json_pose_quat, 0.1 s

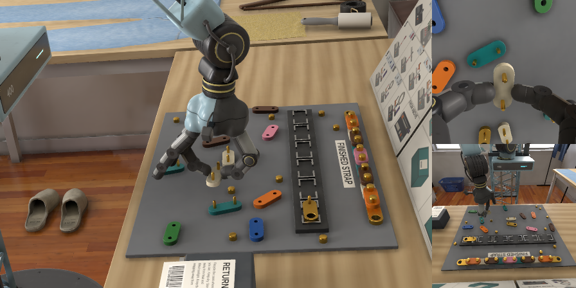R 578 -142 829, -12 3 -99, -97 20 12, 18, tips 0 -23 158, 30 107 170, 0 19 161, -30 100 175. Camera 714 -1305 1512, -10 88 -47, 99 6 -9
{"arm": {"position": [0.578, -0.142, 0.829], "rotation": [0.039, 0.633, -0.772, -0.048], "gripper": 0.018, "thumb": [0.000, -0.023, 0.158], "index": [0.030, 0.107, 0.170], "middle": [0.000, 0.019, 0.161], "ring": [-0.030, 0.100, 0.175]}}

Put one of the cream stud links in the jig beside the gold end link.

{"arm": {"position": [0.629, -0.140, 0.828], "rotation": [0.040, 0.652, -0.755, -0.047], "gripper": 0.004, "thumb": [0.000, -0.018, 0.155], "index": [0.030, 0.100, 0.174], "middle": [0.000, 0.012, 0.157], "ring": [-0.030, 0.098, 0.176]}}
